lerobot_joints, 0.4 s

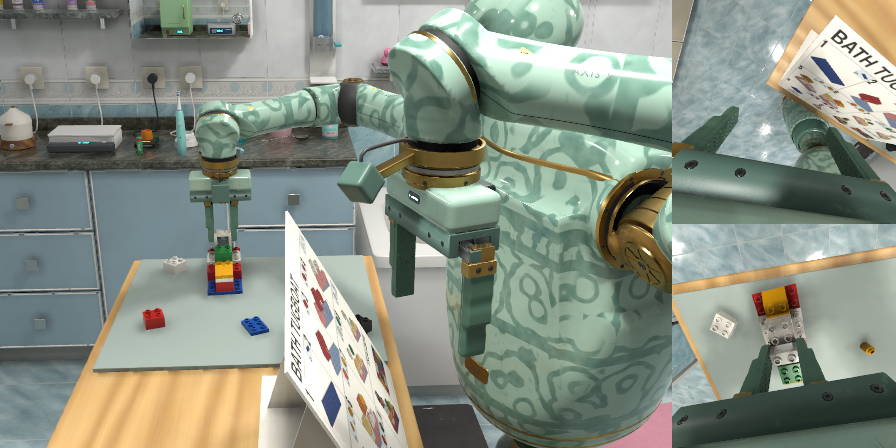R joints 115 89 -110 103 -124 106 -94, 393 -513 92, 0 -2 -100, -97 25 -1, 31. L joints 158 54 -127 108 164 -117 84, 405 295 314, -1 1 -100, 0 -100 -1, 110. Torso joints 315. Base. Camera 717 816 619, -36 -86 -35, -92 39 0
{"right_j1.pos": 115.4, "right_j2.pos": 88.7, "right_j3.pos": -110.3, "right_j4.pos": 103.0, "right_j5.pos": -124.5, "right_j6.pos": 105.5, "right_j7.pos": -94.5, "right_grip.pos": 28, "left_j1.pos": 157.8, "left_j2.pos": 53.6, "left_j3.pos": -126.6, "left_j4.pos": 108.3, "left_j5.pos": 164.1, "left_j6.pos": -117.2, "left_j7.pos": 84.4, "left_grip.pos": 100, "t1.pos": 314.8, "forward.pos": 0.0, "left.pos": 0.0, "turn_left.pos": 0.0}

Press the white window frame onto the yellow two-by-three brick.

{"right_j1.pos": 114.2, "right_j2.pos": 88.3, "right_j3.pos": -110.7, "right_j4.pos": 102.4, "right_j5.pos": -123.6, "right_j6.pos": 103.4, "right_j7.pos": -93.6, "right_grip.pos": 19, "left_j1.pos": 157.6, "left_j2.pos": 53.2, "left_j3.pos": -126.6, "left_j4.pos": 108.0, "left_j5.pos": 164.2, "left_j6.pos": -117.1, "left_j7.pos": 84.3, "left_grip.pos": 100, "t1.pos": 314.2, "forward.pos": 0.0, "left.pos": 0.0, "turn_left.pos": 0.0}
